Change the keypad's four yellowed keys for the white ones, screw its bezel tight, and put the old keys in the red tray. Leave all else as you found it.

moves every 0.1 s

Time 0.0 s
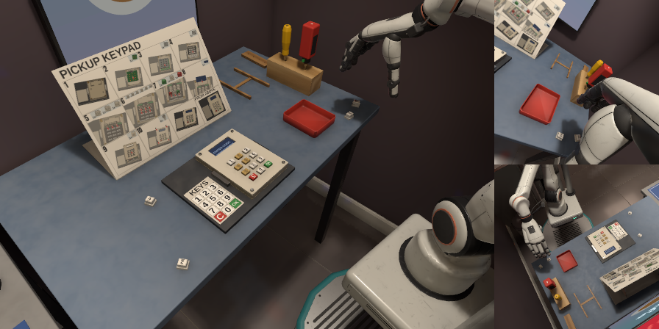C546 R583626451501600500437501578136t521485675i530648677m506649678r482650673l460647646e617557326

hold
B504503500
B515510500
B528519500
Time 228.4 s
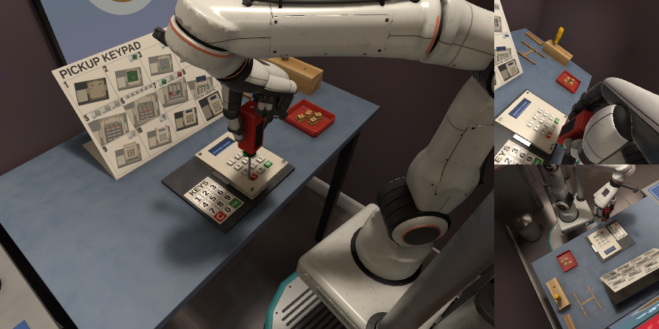C546 R502613383496600502565501576035t520536676i534592678m509594678r486561580l469559572e590555354

R506509496
R503505500
R502502501
R501502500
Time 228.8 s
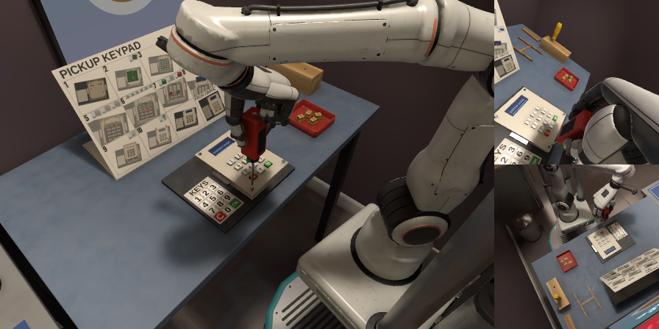C546 R503616383497600501566501575035t520536676i534592678m509594678r486561580l469559572e590555354

hold
hold
hold
R501501501
R501503502499500500500
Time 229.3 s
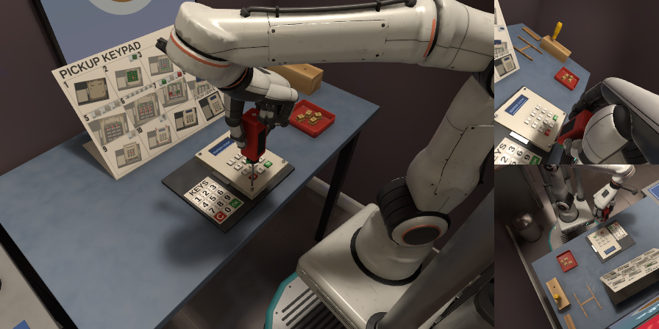C546 R503617383497600501566501575035t520536676i534592678m509594678r486561580l469559572e590555354

R501505502
R501506501
R501507500
R501507500
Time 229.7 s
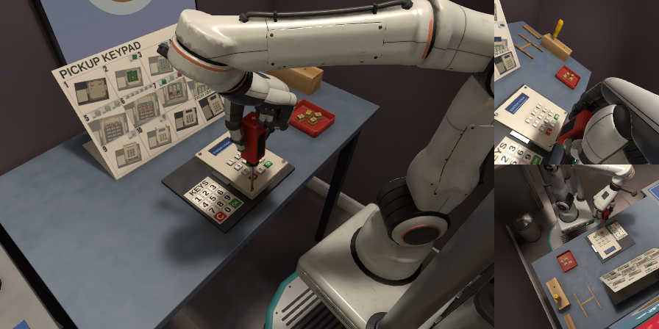C546 R503619383497600501566501575035t520536676i534592678m509594678r486561580l469559572e590555354

R501508500
Rt505538487
hold
hold
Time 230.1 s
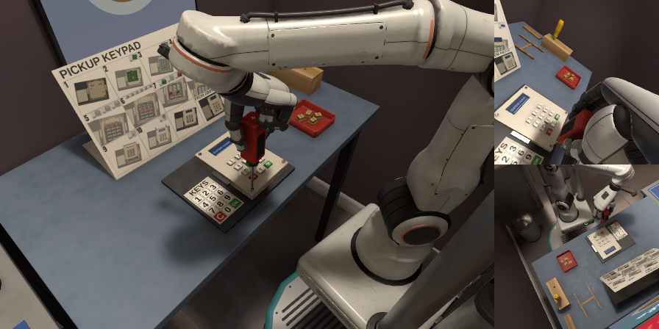C546 R503619383497600501566502575035t521537676i534592678m509594677r486561580l469559572e590555354

hold
hold
hold
R501508500
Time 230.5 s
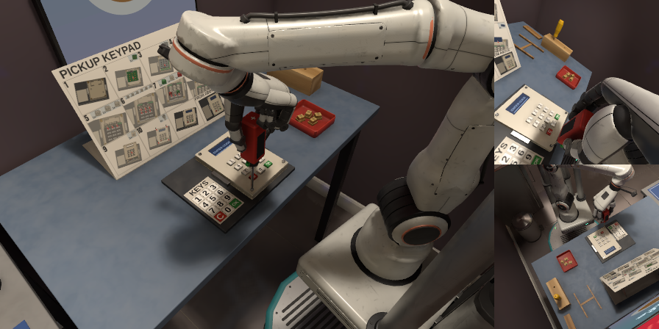C546 R503619383497600501566502575035t521537676i534592678m509594677r486561580l469559572e590555354

hold
hold
hold
hold
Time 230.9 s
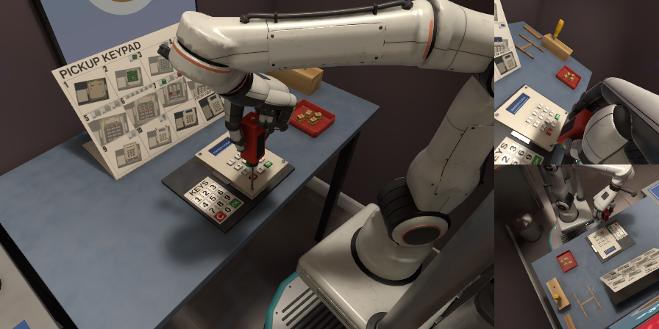C546 R503620383497600501566502575035t521536676i534592678m509594677r486561580l469559572e590555354

hold
R502508499
hold
hold
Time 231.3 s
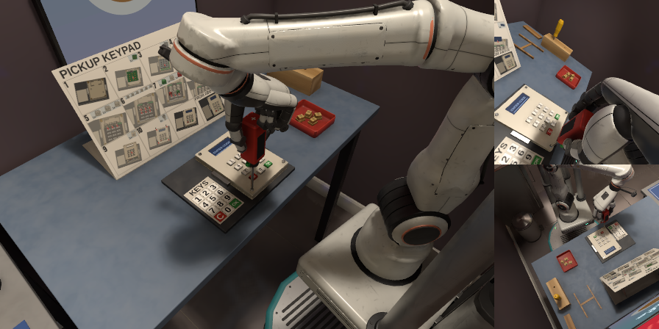C546 R503620383497600501566502575035t521536676i534592678m509594677r486561580l469559572e590555354

hold
R501508500
hold
hold
